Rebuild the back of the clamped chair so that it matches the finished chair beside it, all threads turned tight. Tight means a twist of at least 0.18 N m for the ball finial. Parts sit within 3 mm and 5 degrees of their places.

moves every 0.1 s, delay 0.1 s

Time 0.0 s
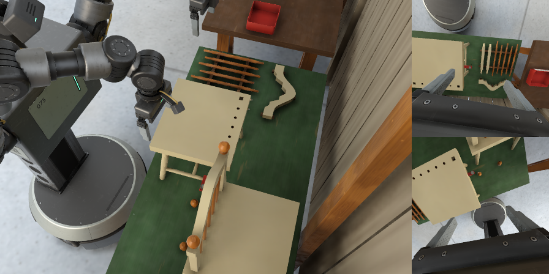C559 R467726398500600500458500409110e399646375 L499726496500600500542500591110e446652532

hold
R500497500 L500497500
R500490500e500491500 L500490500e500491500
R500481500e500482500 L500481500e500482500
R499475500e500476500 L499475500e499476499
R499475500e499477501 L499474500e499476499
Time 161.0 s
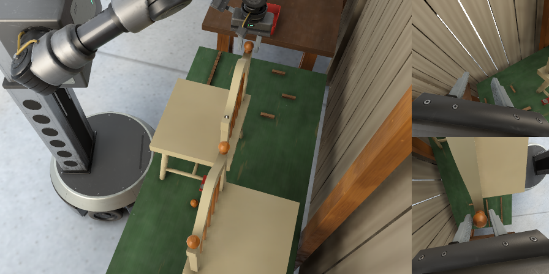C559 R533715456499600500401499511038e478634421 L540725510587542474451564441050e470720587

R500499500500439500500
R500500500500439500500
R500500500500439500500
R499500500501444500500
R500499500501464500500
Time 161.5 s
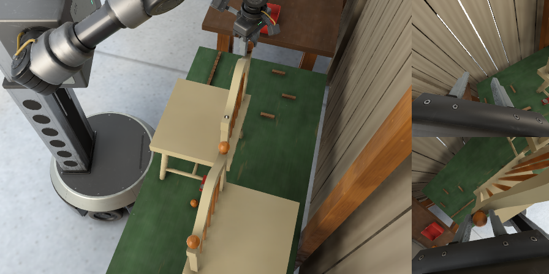C559 R533715456500600500441500419038e476632423 L540725510587542474451564441050e470720587

R500500499500485500500
hold
R500500500500500500462
hold
hold
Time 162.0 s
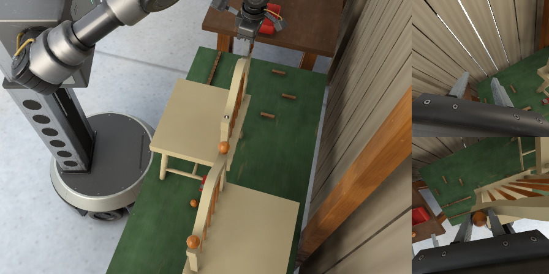C559 R533715456500600500461500408029e474630423 L540725510587542474451564441050e470720587

hold
hold
hold
R500500500500523500500
R500500500500546500500e508511494
R500500500500559500500
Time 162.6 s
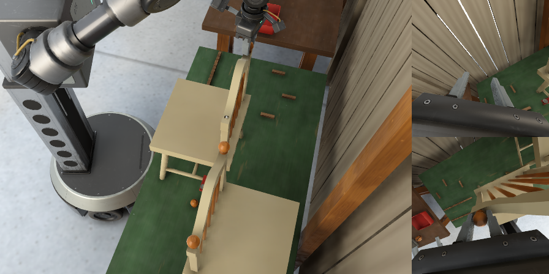C559 R533715456500600500444500417028e475630423 L540725510587542474451564441050e470720587

R500500500500560500500
R499501500500560500500
R499501500500560500500
R500501500500559500500
R500501499500559500500e505507499
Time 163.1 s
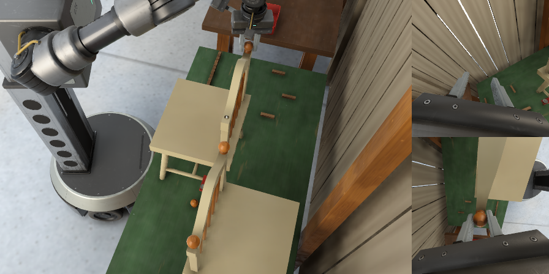C559 R533715456500600500400500506028e479637420 L540725510587542474451564441050e470720587

R500501499500560500500e503503500
R499501500500561500500e501500500
R499501500500560500500e500499500
R500501500499559500500e499499502
R500501499500560501500e499499502
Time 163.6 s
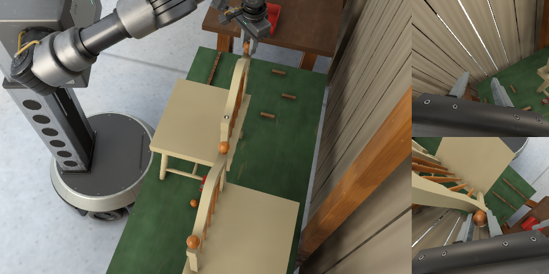C559 R533715456500600500454500589028e480639420 L540725510587542474451564441050e470720587

R500501499500561501500e500501501
R500501500499560500500e500502500
R500501500499560500500e501501501
R500501500499560500500e500500501
R499501499499560500500e500500501
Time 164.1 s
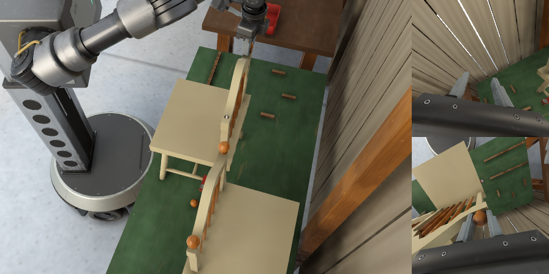C559 R533715456500600501553500585028e480639420 L540725510587542474451564441050e470720587

R499501499500560501500e500500501
R500501499500561501500e500501502
R500501500500560501500e500500503
R499501500499560501500e500501503
R499501500499560501500e499500502
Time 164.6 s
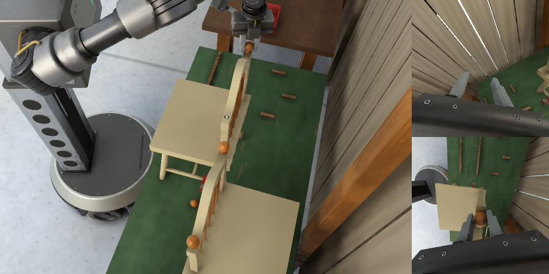C559 R533715456500600500599500487028e480638420 L540725510587542474451564441050e470720587

R499501500500560501500e500501501
R499501500500560501500e500501500
R499501500500559501500e501502500
R500501500500560500500e501502500
R500501500500557500510e502504499
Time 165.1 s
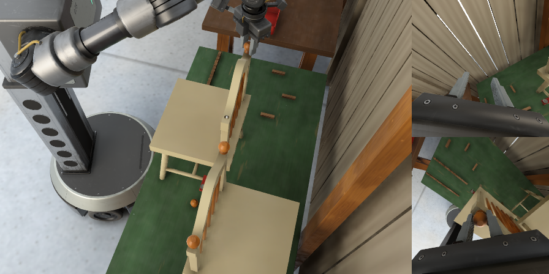C559 R533715456500600500549500413028e480639420 L540725510587542474451564441050e470720587

R500501500500538500500
hold
hold
R500500500500496500500
R500499500501478500500
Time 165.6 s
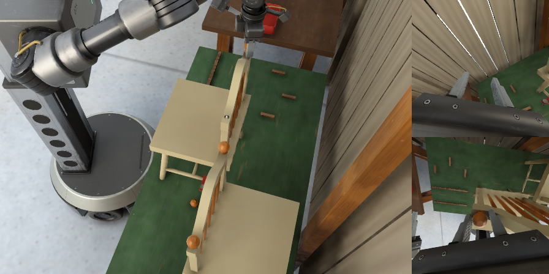C559 R533715456500600500507500400038e481640420 L540725510587542474451564441050e470720587

R500499500501457500500e494489501
R499499499500445500500
R499499500500442500500
R499499500500442500500e496494501
R500499500500442500500e499498500
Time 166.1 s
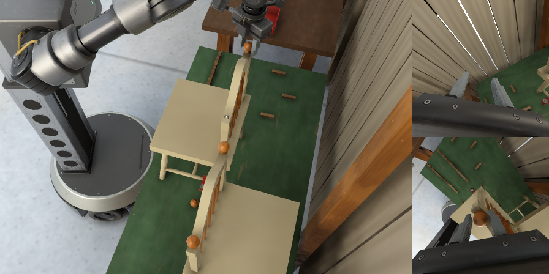C559 R533715456500600500575500434038e478636421 L540725510587542474451564441050e470720587

R500500500500442500500
R500500500500441500500e500500500
R500500500500442500500e500502499
R500500500501442500500e501502498
R500500499500443500500e500500499
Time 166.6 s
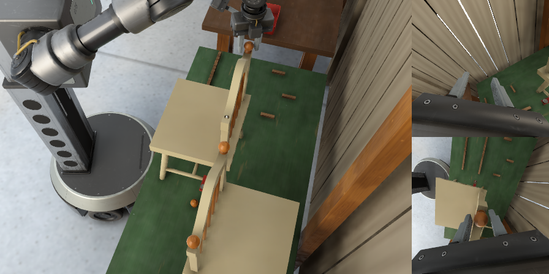C559 R533715456500600500596500528038e478635421 L540725510587542474451564441050e470720587

R500500500500442500500e499499501
R500500500500442500500e499499500
R500500500500441500500e499499500
R500499500500442500500e499500499
R500500500500442500500e499500500
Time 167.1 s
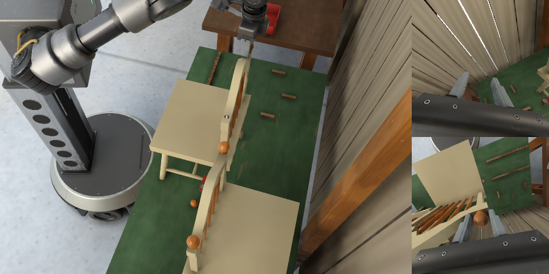C559 R533715456500600500528500596038e478635421 L540725510587542474451564441050e470720587

R500500500501442500500e500500499
R499500500500442500500e500500499
R499499500500442500500e500500499
R500500500500443500500e500500500
R500500500501443500500e500500499
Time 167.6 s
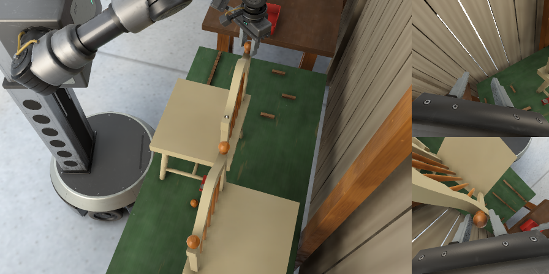C559 R533715456500600500434500575038e478635421 L540725510587542474451564441050e470720587

R500500500501442500500e501501499
R500500500500442500500e500500500
R500500500500442500500e500500500
R500500500500441500500
R500499500500442500500e495494502
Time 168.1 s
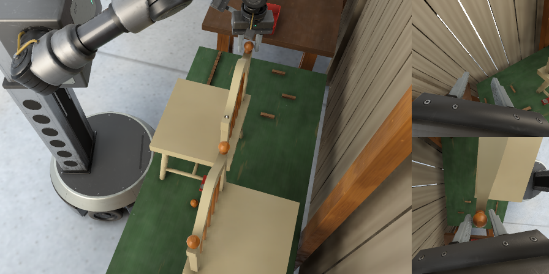C559 R533715456500600500401500485038e478635421 L540725510587542474451564441050e470720587

R500499500500442500500
R499500500500446500500
R499500499500464500500
hold
R500500500501497500500
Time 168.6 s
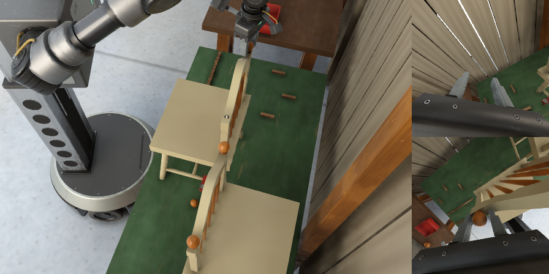C559 R533715456500600500443500418038e475631423 L540725510587542474451564441050e470720587

R500500500501500500462
R500500500
hold
hold
hold
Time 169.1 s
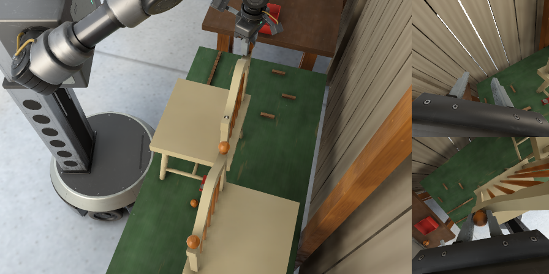C559 R533715456500600501443500418028e475631422 L540725510587542474451564441050e470720587

hold
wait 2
R500500500500522500500
R500500500499544500500
R500501500500556500500
R500501500500557500500
